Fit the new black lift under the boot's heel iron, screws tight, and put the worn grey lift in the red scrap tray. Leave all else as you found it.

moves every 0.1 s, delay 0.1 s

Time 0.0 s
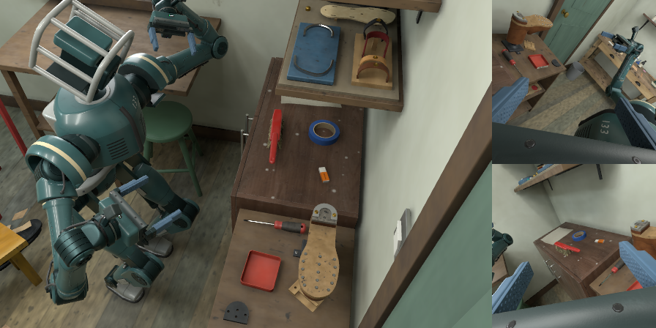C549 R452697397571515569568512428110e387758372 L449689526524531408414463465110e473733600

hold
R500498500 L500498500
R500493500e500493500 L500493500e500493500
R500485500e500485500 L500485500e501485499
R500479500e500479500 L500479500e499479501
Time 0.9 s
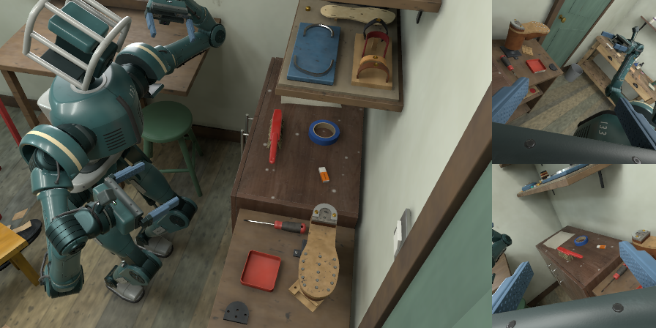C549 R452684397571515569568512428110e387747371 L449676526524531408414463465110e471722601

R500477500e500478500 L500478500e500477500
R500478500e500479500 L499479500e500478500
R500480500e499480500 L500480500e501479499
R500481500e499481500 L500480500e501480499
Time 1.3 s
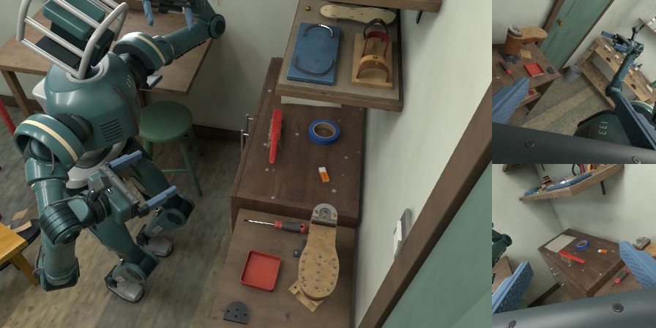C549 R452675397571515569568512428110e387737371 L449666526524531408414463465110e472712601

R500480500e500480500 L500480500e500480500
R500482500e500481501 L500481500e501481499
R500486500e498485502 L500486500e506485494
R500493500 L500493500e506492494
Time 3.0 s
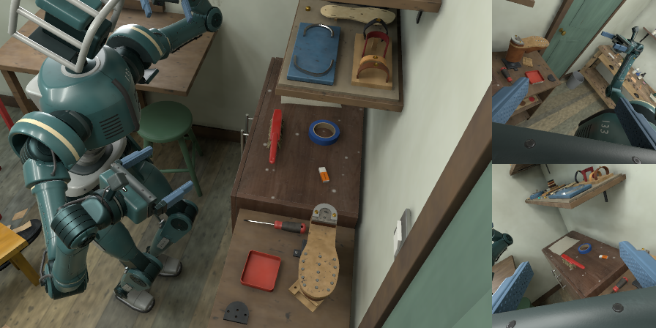C549 R461665392566515573573512432110e399727360 L450657520530531410416463460110e468702594

B529466539
B530465540
B532464542
B532464542
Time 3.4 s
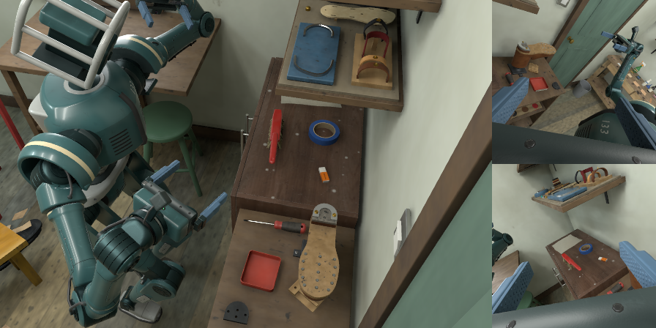C549 R479666382556515581580512442110e420727345 L452657508541531414422463450110e462702585

B531465540
B529466538
B526469536
B524472533
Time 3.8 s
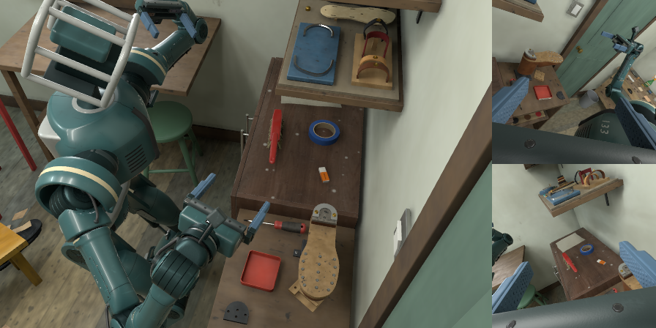C549 R499666375546515587587512452110e444727331 L456657497551531420429463441110e457702574

B521475529
B517479523
B513484518
B509489512
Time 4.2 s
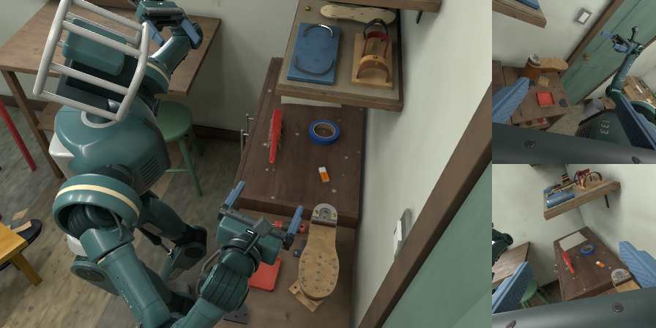C549 R513666372538515591591513460110e462727323 L460657489558531424434463435110e453702567

B504495506
hold
hold
hold
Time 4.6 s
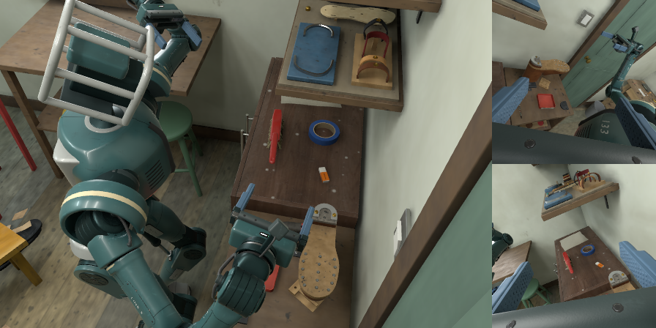C549 R516666371536515592592513462110e466727322 L461657487559531426436463433110e453702565

hold
hold
L500500500
hold
hold
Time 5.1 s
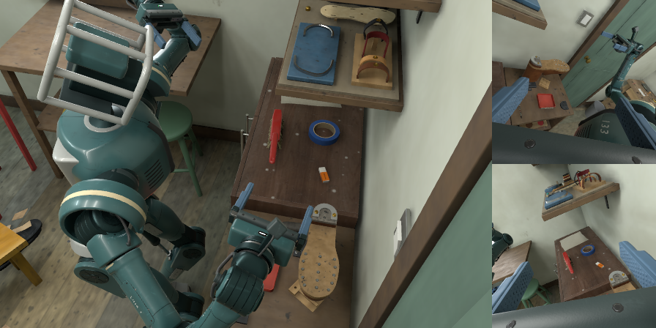C549 R516666371536515592592512462110e466727322 L461657488559531426435463433110e453702565

hold
L501500500
L503501499499500502500
L507502498499500504500e506501498
L511504497499500505500e509501496
L514505496499500506500e512502495
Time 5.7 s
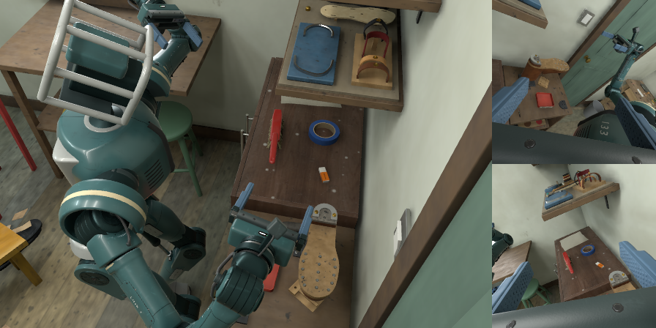C549 R516666371536515592592512462110e466727322 L462658487558532425437460434110e454702564

L517507494498500509500e515504494
L519509492498500510500e517504492
L522512489498500511500e518505490
L523514486499500513500e520504489
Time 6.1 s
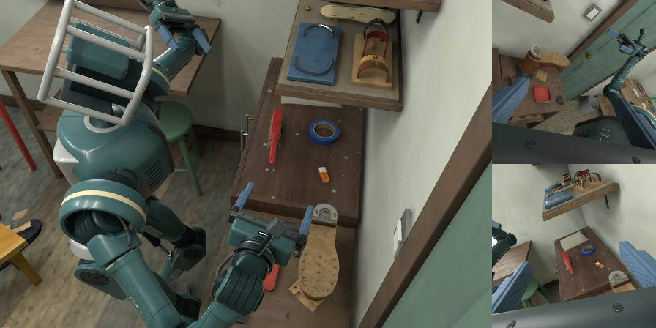C549 R516666371536515592592512462110e466727322 L469661485554537424442452435110e460704562

L524517483500499514500e522504488
L524520480501499514500e523504486
L524524476502500514500e524504483
L522527472504500515500e527504481
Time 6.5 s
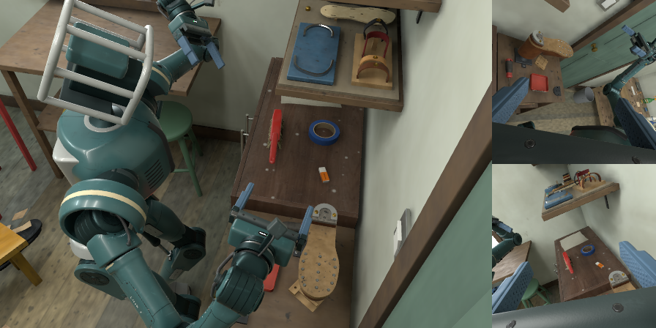C549 R516666371536515592592512462110e466727322 L479668477546547425453441434110e469706556

L520529470505499515500e527503479
L517532468506499514500e526502476
L513536466508499513500e525502476
L509538465509499512500e524500474
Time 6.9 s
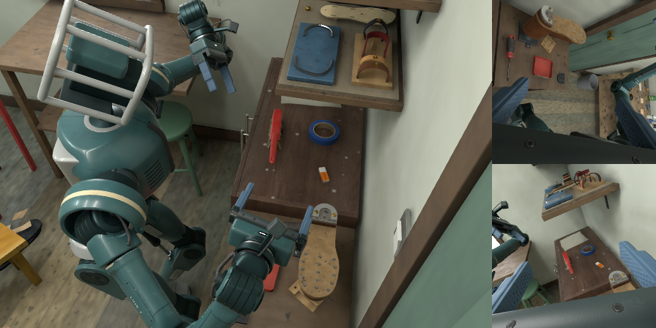C549 R516666371536515592592512462110e466727321 L488681465534562429467437429110e480707547

L505540464511499511500
L501541465512499509500
L497542467513499508500
L494544470513499506500
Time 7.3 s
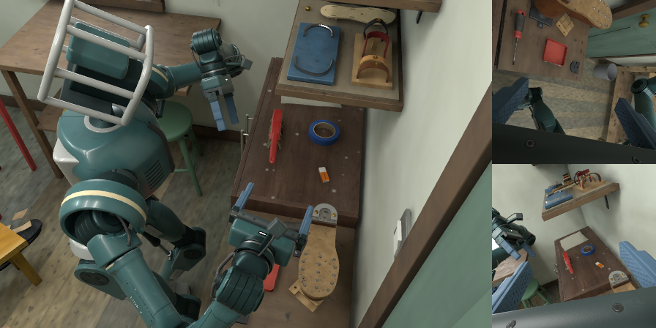C549 R516666371536515592592512462110e466727321 L491698450524577441478445420110e490707535

L492544473513499504500e516497470
L490543477514499502500e515496471
L488540481514500500500e514496470
L487539484513500499500e512496471
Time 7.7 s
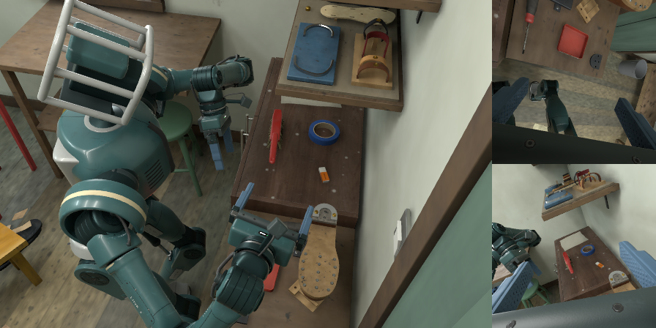C549 R516666371536515592592512462110e466727321 L487716438520589458482461410110e497706522

L488537488512500497500e510496474
L489534492511501496500e508497476
L490531495511501496500e507496477
L491528497510500496500e505496476
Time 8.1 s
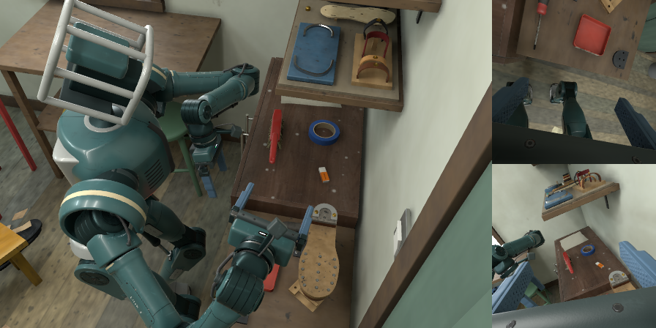C549 R516666371536515592592512462110e466727322 L482732432523594475481479404110e501705510

L492525498508500496500e504496480
L493522500507501496500e503496483
L495518501506501496500e502498485
L496514501505501496500e502499488
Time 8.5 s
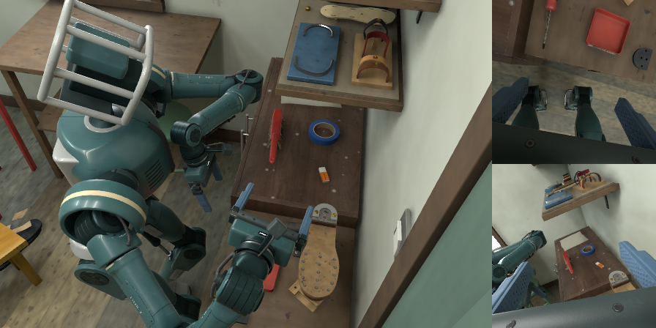C549 R516666371536515592592512462110e466727322 L479744432529595487479493402110e503703501

L497510501503501497500e501499492
L498507501502501498500e501497495
L499504501e500500498
L499502501501500500500e500499498
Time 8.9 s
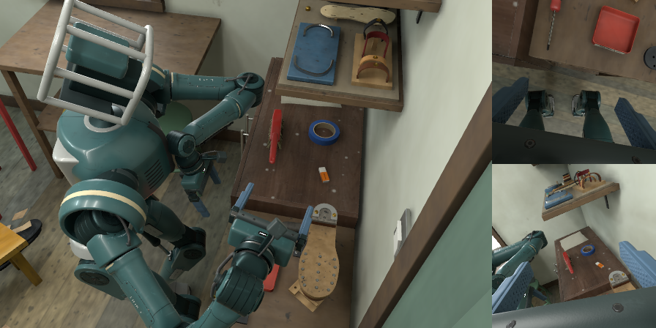C549 R516666371536515592592512462110e466727322 L478748432533594492478499402110e504702497

Le500499499
hold
hold
L506504501500500500460e500494506
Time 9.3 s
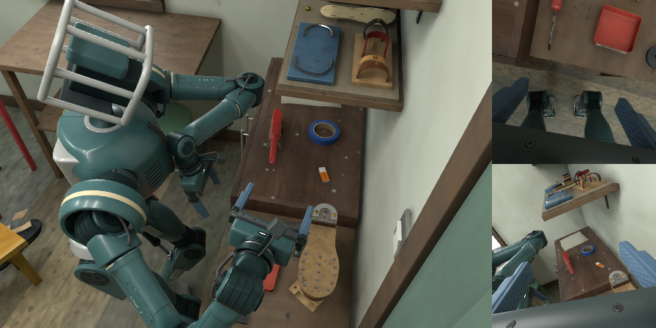C549 R516666371536515592592512462110e466727322 L478749432533594492478500402110e504702496

L514509502500500500460e500489514
L526516504500500500460e498496523
L536523507500500500460e495504528
L542527508500500500460
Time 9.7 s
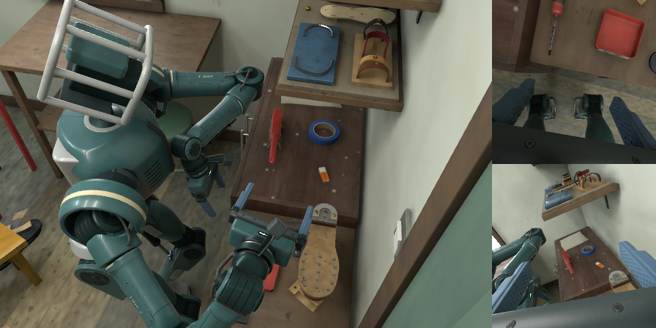C549 R516666371536515592592512462110e466727322 L483753433534594493478500402091e503700501

L544527508499500500460e492515529
L545528508499500500468e491518524
L544529508
L542527508
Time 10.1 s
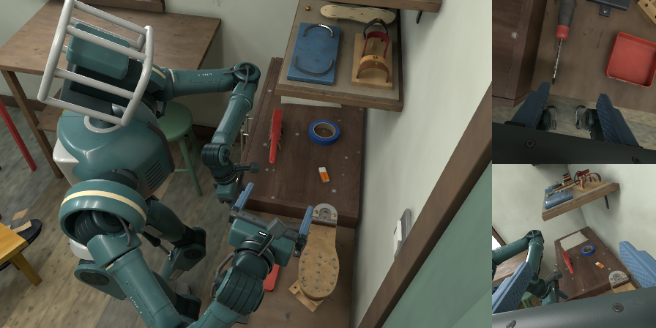C549 R516666371536515592592512462110e466727321 L502764437533594492478500402055e500706513

L539525507
L530519505
L520512503
L510505502
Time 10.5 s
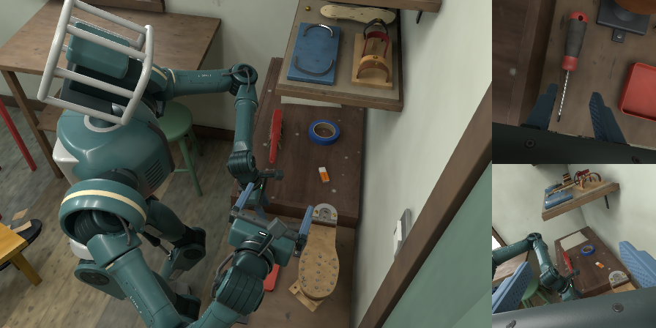C549 R516666371536515592592512462110e466727321 L518775440533594492478500402041e498710517

hold
L500500500
hold
L500501500
L502505500500499500500
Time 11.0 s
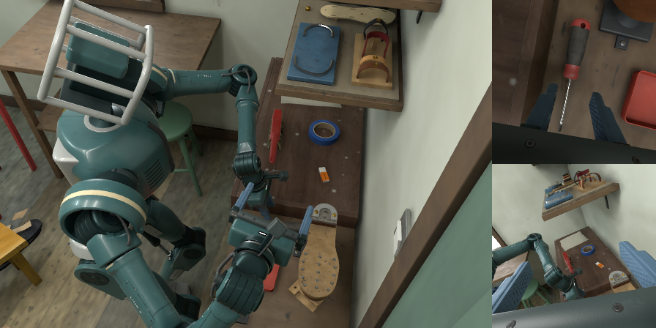C549 R516666371536515592592512462110e466727322 L521776440533594492478500402041e498710517

L505510501500498500500
L509518502500497500500
L511525502500497500500
L511527501500498500500e500509494
